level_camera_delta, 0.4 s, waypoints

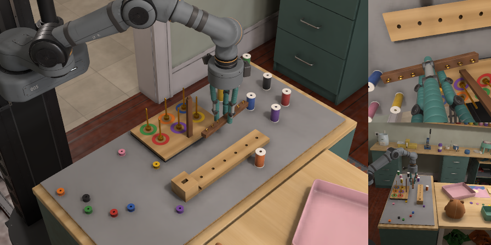R 100 1046 1183, 1 100 0, -23 0 -97, 30. Camera 1136, -1 67 74, 100 2 0

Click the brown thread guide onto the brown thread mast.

R440381490500505501470
